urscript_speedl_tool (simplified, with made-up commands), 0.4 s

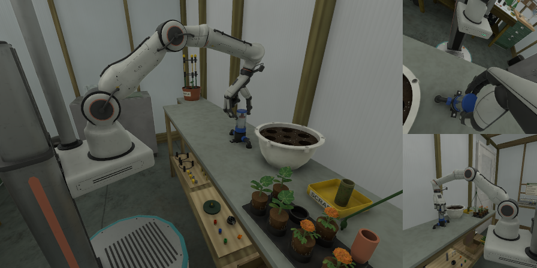R 202 299 924, 30 95 -1, -95 30 -6, 49, tips 21 29 176, 33 99 177, 9 101 177, -15 61 80, -31 60 72. Base. Camera 455, -1 41 91, 100 2 0

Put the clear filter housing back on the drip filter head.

speedl(in_tool([-0.007, -0.004, 0.001, 0.05, -0.10, -0.12]), a=5)
rq_move(157)
set_thumb([0.000, -0.049, 0.008])
set_index([0.005, 0.026, 0.004])
set_middle([0.001, 0.027, 0.007])
set_ring([0.003, -0.001, 0.001])
set_little([-0.005, 0.001, 0.000])
set_base([0.000, 0.000, 0.000])
